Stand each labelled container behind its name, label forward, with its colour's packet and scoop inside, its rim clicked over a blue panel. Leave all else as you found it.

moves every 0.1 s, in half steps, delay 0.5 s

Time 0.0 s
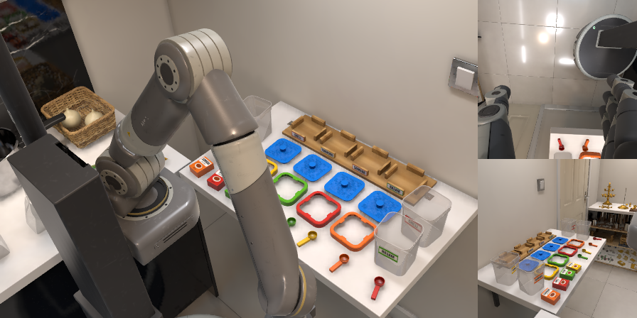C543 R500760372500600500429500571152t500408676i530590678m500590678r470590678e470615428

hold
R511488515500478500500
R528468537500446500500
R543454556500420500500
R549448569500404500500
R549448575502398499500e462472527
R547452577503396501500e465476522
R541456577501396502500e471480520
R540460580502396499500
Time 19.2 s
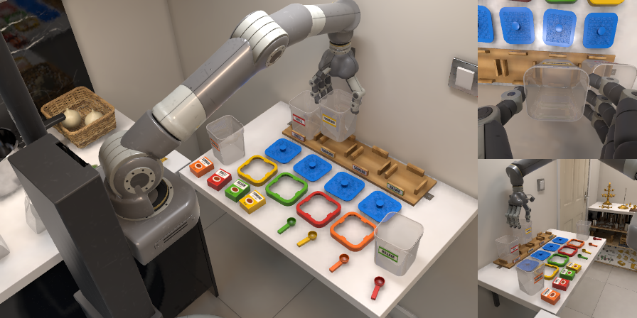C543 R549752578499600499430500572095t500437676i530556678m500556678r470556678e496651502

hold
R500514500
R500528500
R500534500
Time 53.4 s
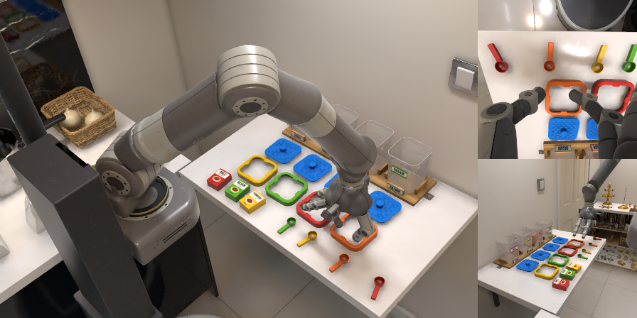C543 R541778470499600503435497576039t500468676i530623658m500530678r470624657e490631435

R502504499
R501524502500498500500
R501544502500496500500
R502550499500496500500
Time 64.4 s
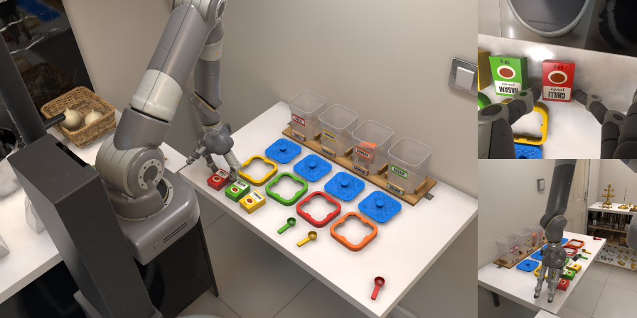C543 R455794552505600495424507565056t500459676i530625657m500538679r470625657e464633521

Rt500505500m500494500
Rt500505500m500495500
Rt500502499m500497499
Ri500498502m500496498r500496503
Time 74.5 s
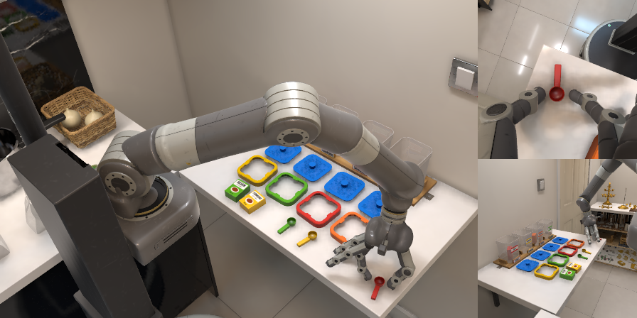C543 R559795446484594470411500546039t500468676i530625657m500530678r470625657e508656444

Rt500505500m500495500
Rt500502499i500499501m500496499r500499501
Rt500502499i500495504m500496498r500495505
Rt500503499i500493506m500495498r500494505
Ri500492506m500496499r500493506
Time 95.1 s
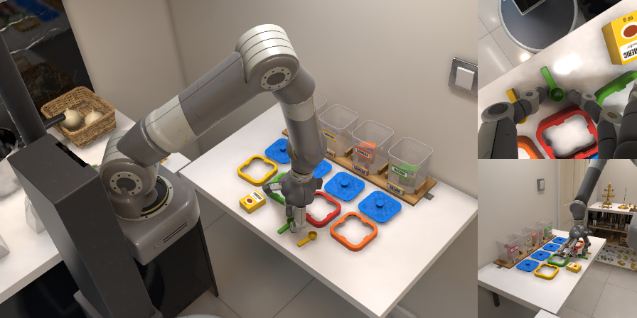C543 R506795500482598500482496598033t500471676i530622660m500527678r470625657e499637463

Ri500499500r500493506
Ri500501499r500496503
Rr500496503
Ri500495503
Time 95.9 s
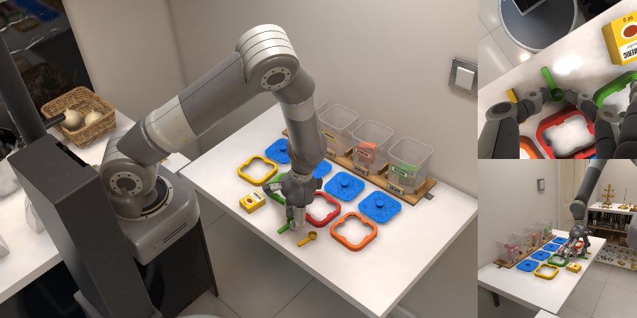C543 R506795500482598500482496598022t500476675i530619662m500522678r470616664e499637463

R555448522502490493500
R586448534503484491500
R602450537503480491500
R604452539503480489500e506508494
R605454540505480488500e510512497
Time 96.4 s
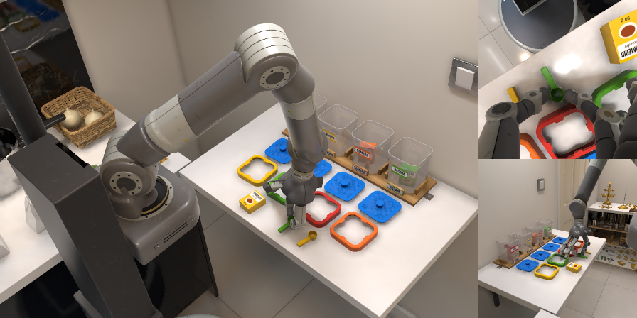C543 R507792500482598500481496598022t500476675i530613666m500522678r470614666e498635462

R604454539505480488500e511514501
R604454539507480487500e514518504
R604456539507480489500
R604454539507480489500
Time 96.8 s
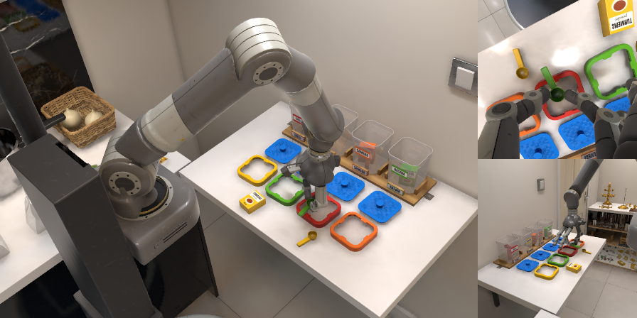C543 R524781506488599501470496595022t500476675i530613666m500522678r470614666e495632460

R605456540507480489500
R605456540507480489500
R604458539507482489500
R604460537509482489500
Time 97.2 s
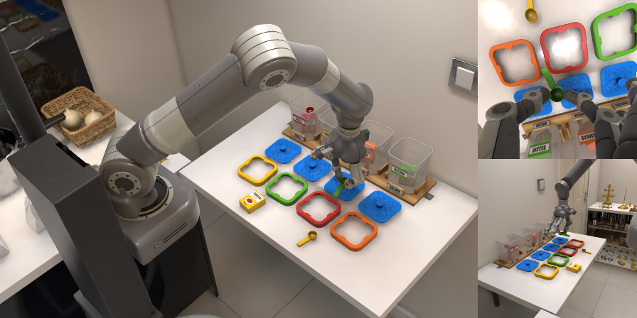C543 R548770515497600503455496589022t500476675i530613666m500522678r470614666e498635460

R595468535509482489500
R575484527506486492500
R550496518505492494500
R523500507503496495500
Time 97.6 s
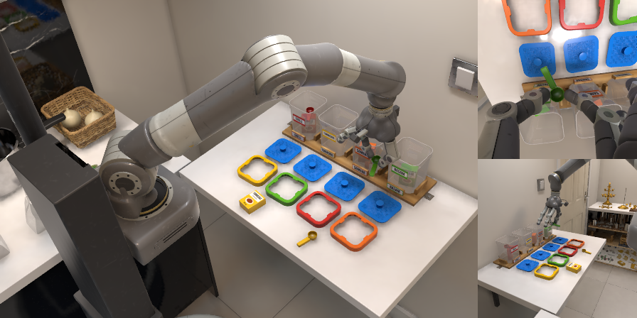C543 R574759525503600509440495580022t500476675i530613666m500522678r470614666e504646464

hold
R498500501
hold
hold
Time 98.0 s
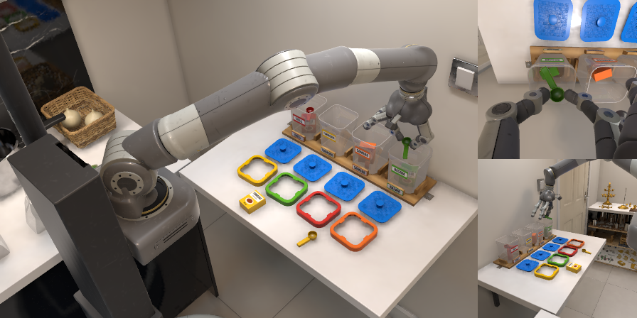C543 R592753531507599515431494572022t500476675i530613666m500522678r470614666e509655469

R499528498
R499554496
R499558498
R500540500
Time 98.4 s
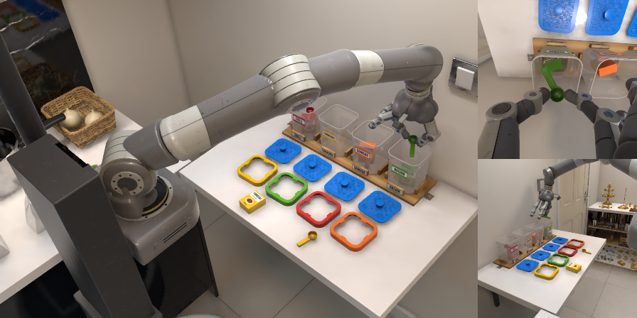C543 R595753532509598516430495571022t500476675i530613666m500522678r470614666e509657469

R498520501
hold
hold
hold
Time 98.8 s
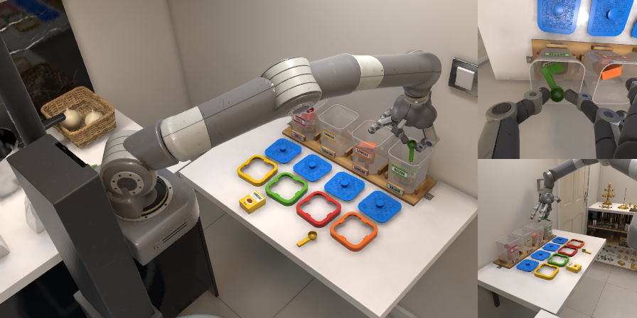C543 R595761531508598516430495571022t500476675i530613666m500522678r470614666e511661470

Rt500501500m500498500
Rt500501500m500499500
Rt500498500m500502500
Rt500497500m500503500
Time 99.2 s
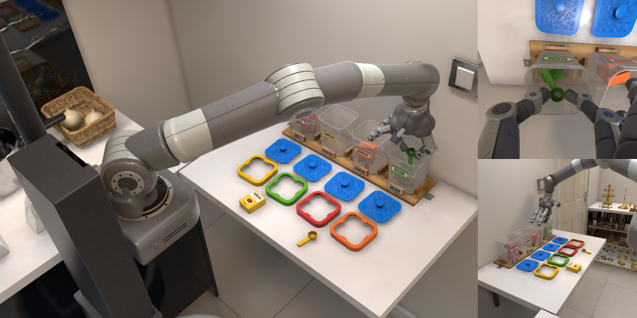C543 R594765532509598516430495571022t500476675i530613666m500522678r470614666e511662470

Rt500496500m500504500
Ri500503498m500504500r500503498
Rt500497500i500507495r500507495
Ri500508494r500508494
Ri500507494r500507494
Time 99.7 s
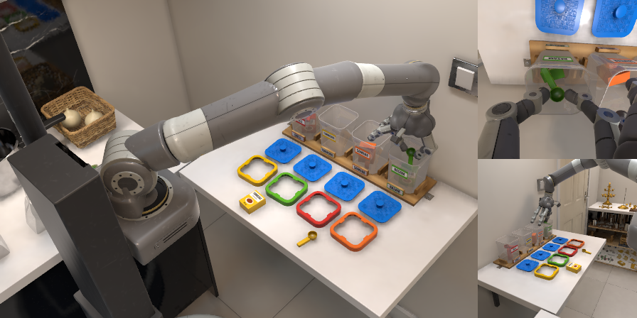C543 R594765532509598516430495571025t500475676i530613666m500523678r470614666e511662470

Ri500505496
Ri500504497r500503497
hold
hold
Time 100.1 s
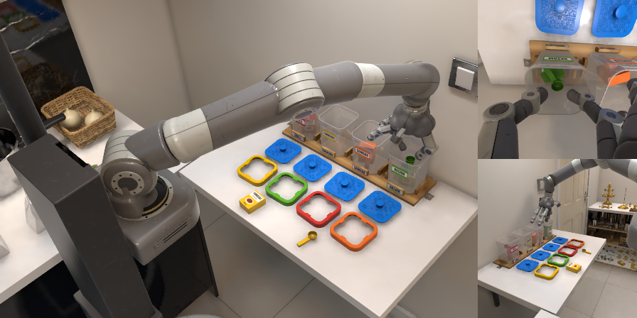C543 R594765532509598516430495571032t500472676i530616664m500527678r470617664e511662470

R498474501t500492500m500509500
R487452500t500486500m500514500e489468487
R451456497499502503500
R412478492497504505500m500507500
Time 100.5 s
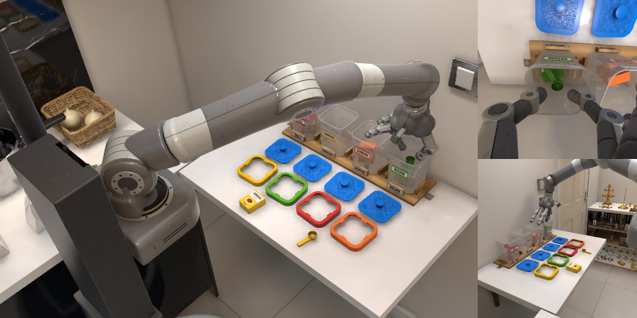C543 R594765532509598516430495571033t500470676i530624657m500527678r470624658e511662470

R391496492497502505500
R380508492497502505500
R376516491498504507500
R376520491498504507500
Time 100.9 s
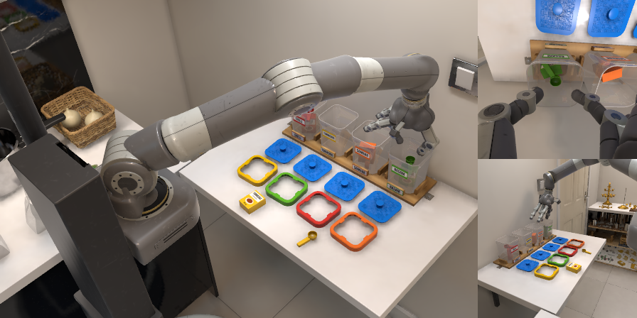C543 R592759532509598516430495571052t500462676i530625657m500537678r470624657e510659468

R378522492498502507500
R378524492496502508500e471462494
R378524492496504508500e473466500
R380522492498504507500e471466507
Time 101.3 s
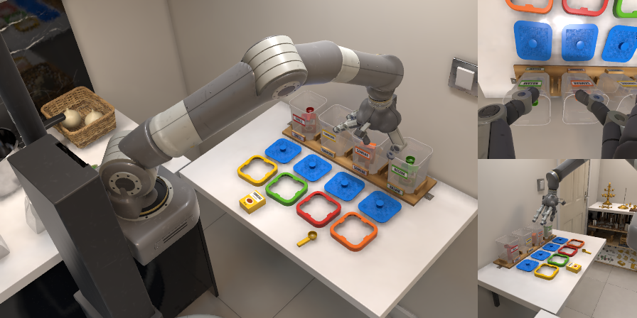C543 R567759530506599514432494573061t500457676i530625657m500541678r470624657e502642462

R380522492498502507500
R379524490498502507500
R380524492498502507500
R380526492496504508500
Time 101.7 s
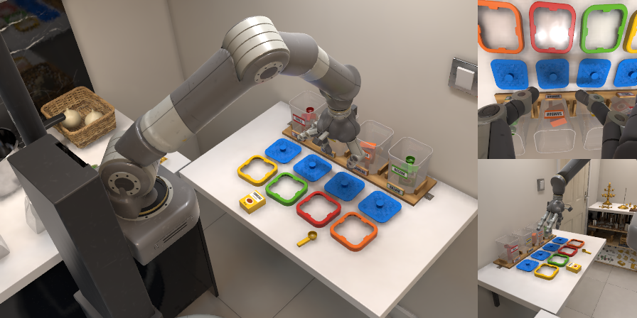C543 R536764528502599511435493575061t500457676i530625657m500541678r470624657e493629461

R382530493496504508500
R387534494498502507500
R414536493
R446536494499502504500
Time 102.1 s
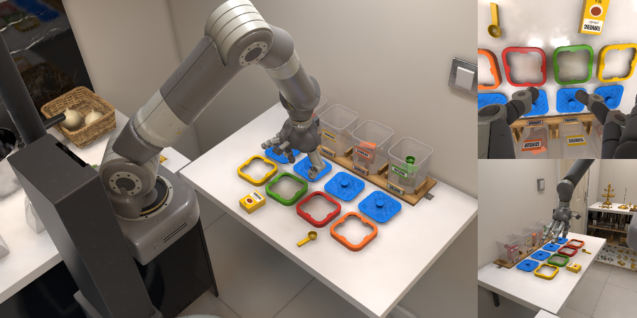C543 R509770526498599510436491577061t500457676i530625657m500541678r470624657e485622465

R474524498
R491508499
hold
R500500500
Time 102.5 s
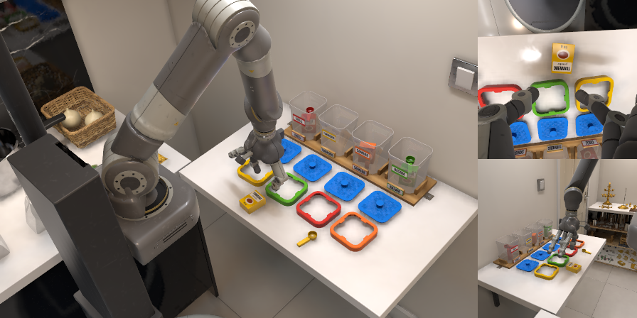C543 R486777525495599509439490578061t500457676i530625657m500541678r470624657e481619476

hold
hold
R500522500
R500544500500502500500
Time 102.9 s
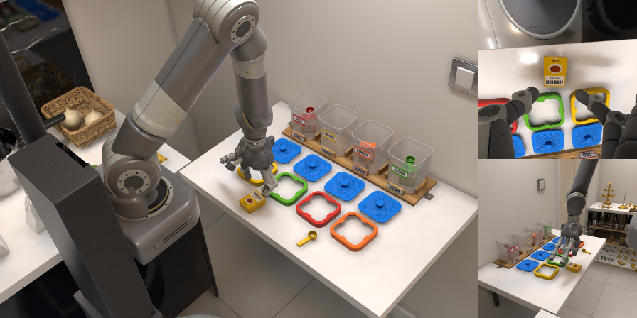C543 R482780524493599508439489579061t500457676i530625657m500541678r470624657e481621479

R503554501
R502552499
R499538498
R500522500
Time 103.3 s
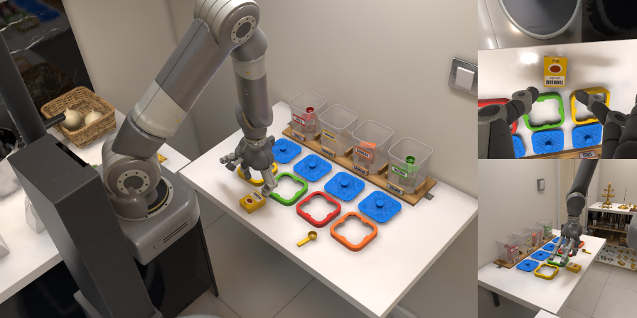C543 R482782524493599508440489579061t500457676i530625657m500541678r470624657e482622481

R500508500
R500502500
hold
hold
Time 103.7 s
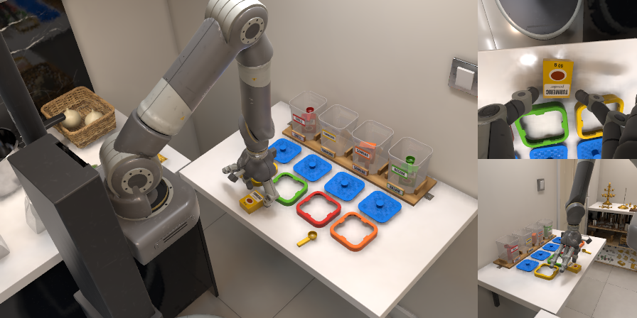C543 R482792524493599508440489579061t500457676i530625657m500541678r470624657e485628489

Rt500504500m500496500
Rt500512500m500489500
Rt500502500i500498502m500497499r500498502
Rt500502500i500495504m500497499r500495504
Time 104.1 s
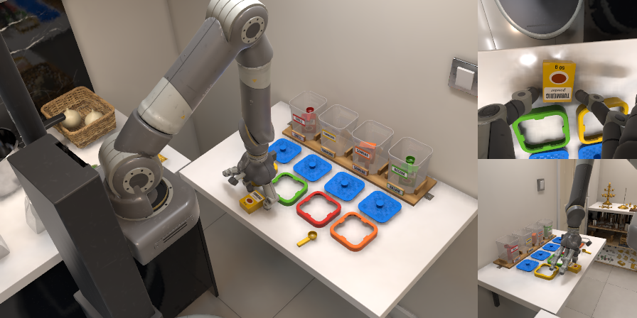C543 R482794524493599508440489579061t500457676i530625657m500541678r470624657e485630493

Rt500502500i500494505m500497500r500494505
Ri500494505m500496500r500494505
Ri500504496m500498500r500504496
Rt500501500r500506495
Rt500502500i500502498m500498500r500502498
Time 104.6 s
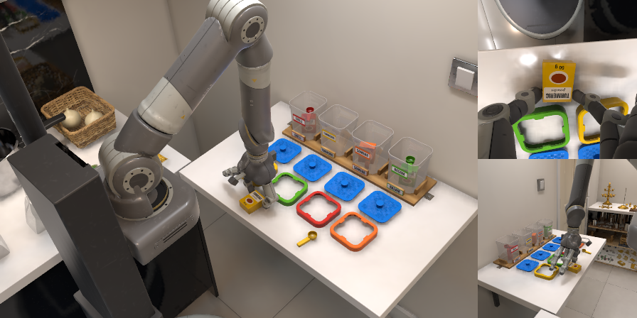C543 R482794524493599508440489579048t500463676i530624657m500534678r470624657e485630493

Ri500497503m500497500r500497503
Ri500497503r500495504
Ri500496504m500497499r500495504
Ri500496503m500497499r500496503
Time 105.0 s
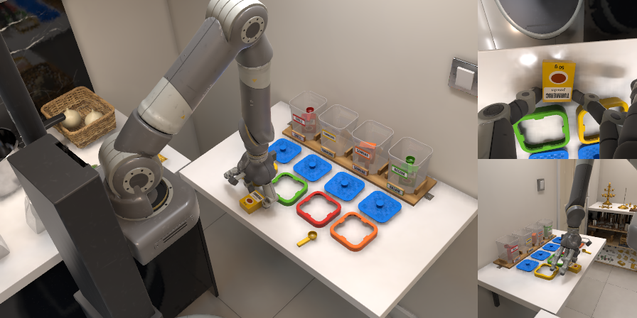C543 R482794524493599508440489579046t500464676i530619662m500533678r470619662e485630493

R500496500t500502499i500496503
R500472500
R501444502
R513420508499496498500e478450431
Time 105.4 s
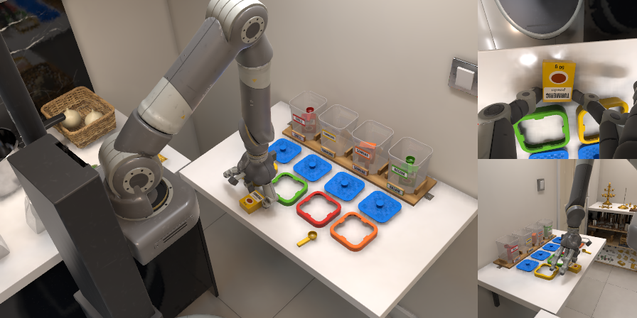C543 R482794524493599508440489579045t500464676i530620660m500533678r470620661e485630493

R531408524501490497500e477454426
R554414546503480497500
R576428562503472497500
R587440571503470495500
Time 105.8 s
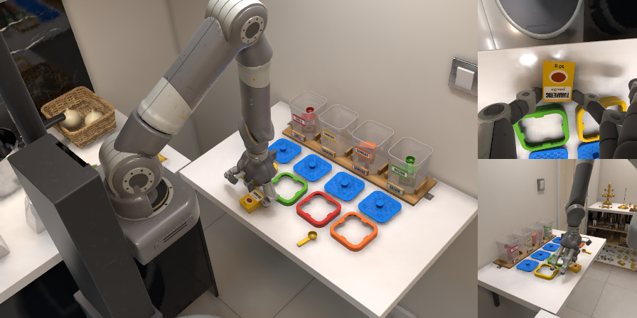C543 R482790525493599508440489579045t500464676i530616664m500532678r470616663e484626487

R588446573503470495500
R588450573505470494500
R590450572505468494500
R589450571505468494500
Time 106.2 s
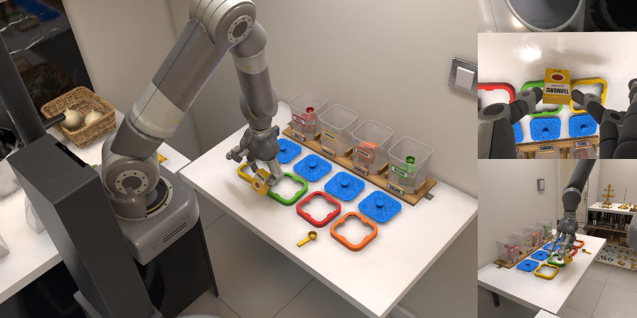C543 R491771532496599509431490572045t500464676i530616664m500532678r470616663e481619473

R588452573506470494500
R588454573506470494500
R590456572507468496500
R590464574507468496500
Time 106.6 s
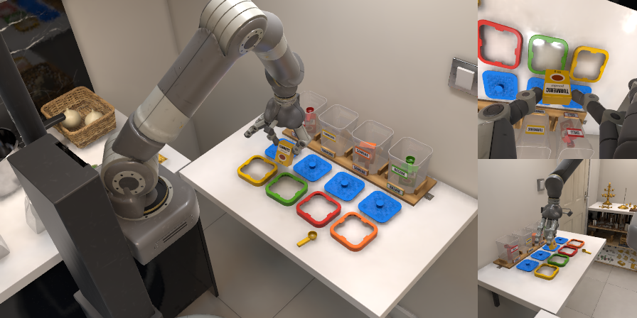C543 R511759548497599510416492553045t500464676i530616664m500532678r470616663e487625472

R587476569507470496500
R567498552505478496500
R544518532505486496500
R519516515
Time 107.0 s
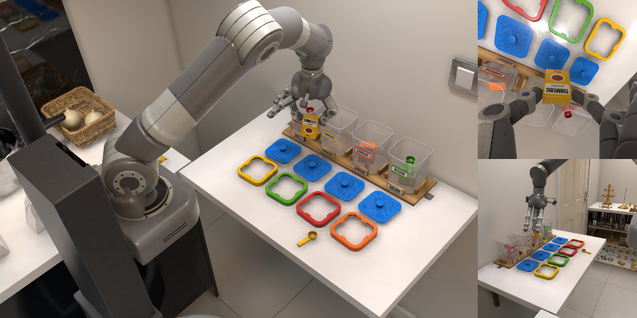C543 R531748564497599514405493531045t500464676i530616664m500532678r470616663e495634477

R505504503501498497500
hold
R498498501501500497500
hold
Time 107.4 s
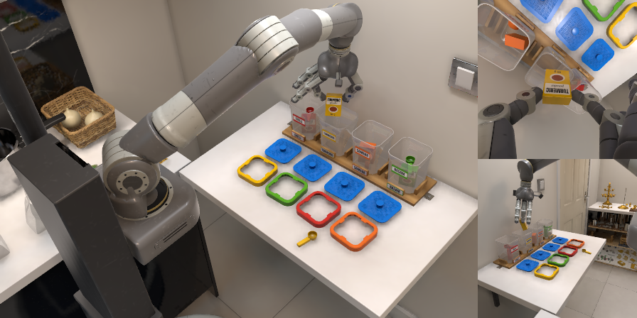C543 R547745577495599517401493511045t500464676i530616664m500532678r470616663e501647486

R500500500
R500504500
R500526500
R502550499
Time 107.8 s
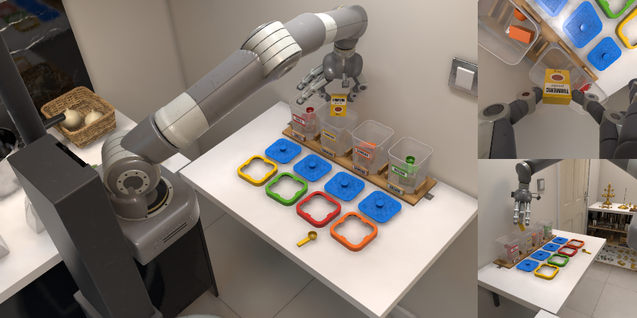C543 R549747578496598517401494509045t500464676i530616664m500532678r470616663e501648487

R502570499e518538503
R500576500e518540503
R499560498e514532504
R500534500
